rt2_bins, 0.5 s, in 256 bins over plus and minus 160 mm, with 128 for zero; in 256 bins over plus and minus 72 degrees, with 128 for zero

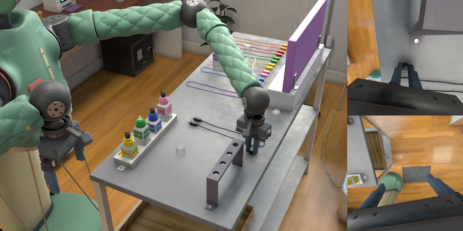R 523 -444 287, 0 0 -100, 0 -100 0, 110. L 892 84 16, 0 0 -100, -94 35 0, 17. Base. Camera 1051 -1091 998, -29 76 -58, 95 32 -4

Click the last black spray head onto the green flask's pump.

0 128 128 128 128 128 128 0 98 122 166 128 128 145 236 128 128 128
